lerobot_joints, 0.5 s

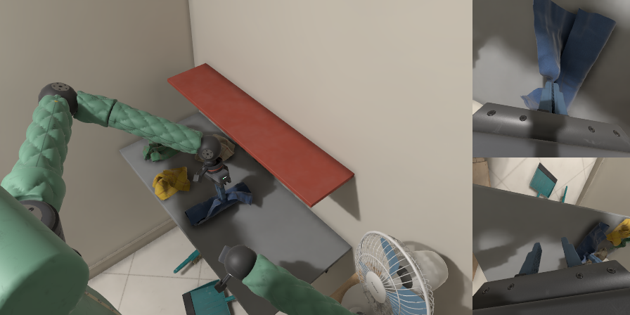R joints 80 26 -106 128 -133 60 -97, 527 123 116, 23 43 -87, -54 81 25, 40. L joints 80 72 -103 113 92 -58 40, 643 388 82, 2 -32 -95, -6 95 -32, 2. Torso joints 750. Base. Camera 208 -330 1164, 39 57 -72, 82 -57 0
{"right_j1.pos": 79.8, "right_j2.pos": 26.4, "right_j3.pos": -106.0, "right_j4.pos": 128.1, "right_j5.pos": -133.4, "right_j6.pos": 60.0, "right_j7.pos": -97.4, "right_grip.pos": 36, "left_j1.pos": 80.1, "left_j2.pos": 72.2, "left_j3.pos": -102.9, "left_j4.pos": 113.2, "left_j5.pos": 92.4, "left_j6.pos": -57.9, "left_j7.pos": 40.3, "left_grip.pos": 2, "t1.pos": 750.1, "forward.pos": 0.0, "left.pos": 0.0, "turn_left.pos": 0.0}

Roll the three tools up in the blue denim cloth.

{"right_j1.pos": 79.9, "right_j2.pos": 26.4, "right_j3.pos": -106.0, "right_j4.pos": 128.1, "right_j5.pos": -133.3, "right_j6.pos": 60.0, "right_j7.pos": -97.4, "right_grip.pos": 36, "left_j1.pos": 76.0, "left_j2.pos": 75.6, "left_j3.pos": -100.9, "left_j4.pos": 109.0, "left_j5.pos": 104.1, "left_j6.pos": -52.8, "left_j7.pos": 26.1, "left_grip.pos": 2, "t1.pos": 750.3, "forward.pos": 0.0, "left.pos": -0.2, "turn_left.pos": 0.0}
